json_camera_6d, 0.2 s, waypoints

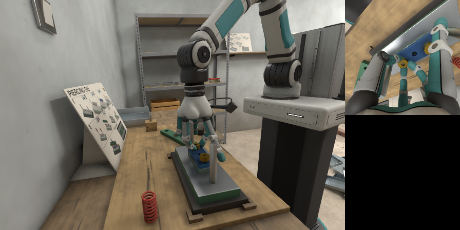R 72 88 476, 6 96 26, -98 11 -18, 19, tips 0 -16 145, 97 -31 142, 14 12 145, -7 16 145, -92 -30 144. Base. Camera 1112, -6 -96 -26
{"arm": {"position": [0.072, 0.088, 0.476], "rotation": [0.204, 0.242, -0.948, -0.977, 0.113, -0.181], "gripper": 0.019, "thumb": [0.000, -0.016, 0.145], "index": [0.097, -0.031, 0.142], "middle": [0.014, 0.012, 0.145], "ring": [-0.007, 0.016, 0.145], "little": [-0.092, -0.030, 0.144]}, "base": [0.000, 0.000, 0.000]}

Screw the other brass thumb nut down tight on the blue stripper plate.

{"arm": {"position": [0.071, 0.087, 0.475], "rotation": [0.211, 0.242, -0.947, -0.975, 0.114, -0.188], "gripper": 0.003, "thumb": [0.001, 0.000, 0.134], "index": [0.099, -0.032, 0.140], "middle": [0.001, 0.001, 0.136], "ring": [-0.001, 0.002, 0.136], "little": [-0.092, -0.030, 0.144]}, "base": [0.000, 0.000, 0.000]}
